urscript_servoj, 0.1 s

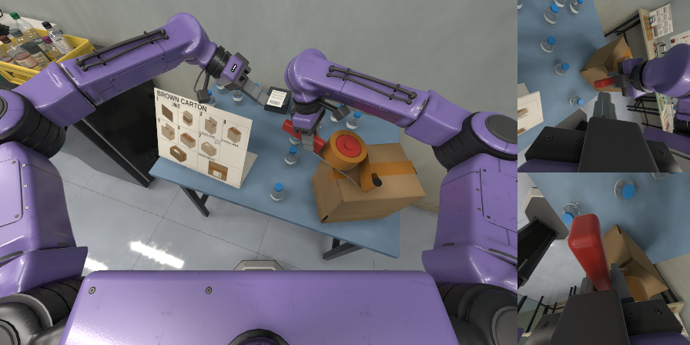R joints 92 33 91 95 -31 -142 59, 479 -156 300, -16 -26 -95, 85 -53 0, 26. L joints 103 32 81 81 -14 -72 9, 544 -10 404, -13 -77 -62, -67 -39 63, 0. Torso joints 838. Base. Head 0 60. Camera 116 0 757, 50 0 -87, 0 -100 0
servoj([1.6131, 0.5840, 1.5851, 1.6576, -0.5490, -2.4769, 1.0327]) # right
rq_move(183) # right
servoj([1.8052, 0.5656, 1.4054, 1.4094, -0.2379, -1.2578, 0.1546]) # left
rq_move(255) # left
set_torso([0.838])
set_base([0.000, 0.000, 0.0000])
set_head([0.0000, 1.0499])

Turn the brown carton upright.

servoj([1.6209, 0.5696, 1.5756, 1.6436, -0.5370, -2.4859, 1.0322]) # right
rq_move(221) # right
servoj([1.8017, 0.5695, 1.4065, 1.4073, -0.2345, -1.2622, 0.1497]) # left
set_base([0.056, 0.002, 0.0780])
